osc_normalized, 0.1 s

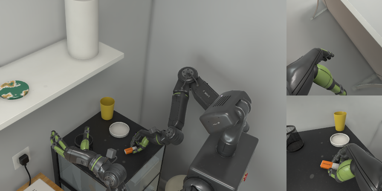R 412 -51 906, 38 49 -78, 80 -60 0, 6, tips 16 32 124, 17 62 124, 6 43 70, -10 40 62, -21 39 56. L 512 244 1186, 79 -59 17, -59 -80 -7, 96, tips 15 12 123, 21 -106 124, 4 -106 125, -13 -107 122, -28 -104 102. Camera -73 860 2011, 36 -71 -61, -85 -51 9

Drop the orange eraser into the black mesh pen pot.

[0.008, 0.007, 0.071, 0.000, 0.000, 0.000, 1.00, -0.001, -0.019, 0.007, -0.003, 0.016, 0.006, 0.000, 0.000, -0.012, 0.001, -0.001, -0.011, 0.000, 0.000, 0.000, 0.000, 0.000, 0.000, 0.000, 0.000, 0.000, -1.00, 0.000, 0.000, 0.000, 0.000, 0.000, 0.000, 0.000, 0.000, 0.000, 0.000, 0.000, 0.000, 0.000, 0.000, 0.000]
